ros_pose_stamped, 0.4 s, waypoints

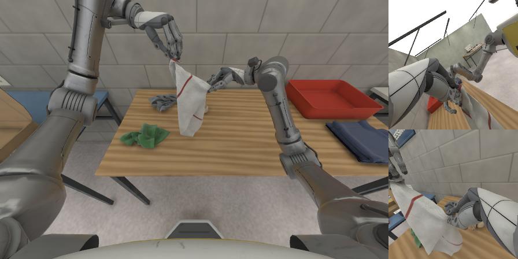R 630 -69 319, -14 75 -65, 96 26 9, 9, tips 18 46 134, 27 54 136, 7 88 136, -11 89 132. L 601 65 461, -19 -48 -86, 28 81 -52, 0, tips 17 -39 135, 25 -54 136, 9 -55 137, -12 -51 131. Base. Head 0 49. Camera 135 0 623, 66 0 -75, 0 -100 0
right_pose: {position: {x: 0.6298, y: -0.0687, z: 0.3194}, orientation: {x: -0.536, y: -0.732, z: -0.287, w: 0.306}}
right_gripper: {position: 0.0091}
right_thumb: {thumb_x: 0.0178, thumb_y: 0.0460, thumb_z: 0.1339}
right_index: {index_x: 0.0273, index_y: 0.0545, index_z: 0.1359}
right_middle: {middle_x: 0.0066, middle_y: 0.0882, middle_z: 0.1355}
right_ring: {ring_x: -0.0114, ring_y: 0.0889, ring_z: 0.1316}
left_pose: {position: {x: 0.6009, y: 0.0647, z: 0.4606}, orientation: {x: -0.164, y: -0.949, z: 0.264, w: 0.053}}
left_gripper: {position: 0.0000}
left_thumb: {thumb_x: 0.0165, thumb_y: -0.0388, thumb_z: 0.1351}
left_index: {index_x: 0.0254, index_y: -0.0537, index_z: 0.1356}
left_middle: {middle_x: 0.0092, middle_y: -0.0547, middle_z: 0.1369}
left_ring: {ring_x: -0.0117, ring_y: -0.0511, ring_z: 0.1310}
base: {forward: 0.0000, left: 0.0000, turn_left: 0.000}
head: {pan: 0.001, tilt: 0.848}

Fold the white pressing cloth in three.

right_pose: {position: {x: 0.6182, y: -0.0339, z: 0.3048}, orientation: {x: -0.488, y: -0.725, z: -0.293, w: 0.387}}
right_gripper: {position: 0.0003}
right_thumb: {thumb_x: 0.0221, thumb_y: 0.0780, thumb_z: 0.1174}
right_index: {index_x: 0.0185, index_y: 0.0318, index_z: 0.1243}
right_middle: {middle_x: 0.0069, middle_y: 0.0881, middle_z: 0.1358}
right_ring: {ring_x: -0.0109, ring_y: 0.0892, ring_z: 0.1316}
left_pose: {position: {x: 0.5914, y: 0.0687, z: 0.4686}, orientation: {x: -0.213, y: -0.935, z: 0.276, w: 0.071}}
left_thumb: {thumb_x: 0.0214, thumb_y: -0.0770, thumb_z: 0.1169}
left_index: {index_x: 0.0187, index_y: -0.0321, index_z: 0.1244}
left_middle: {middle_x: 0.0059, middle_y: -0.0421, middle_z: 0.1298}
left_ring: {ring_x: -0.0117, ring_y: -0.0518, ring_z: 0.1310}
base: {forward: 0.0000, left: 0.0001, turn_left: 0.000}
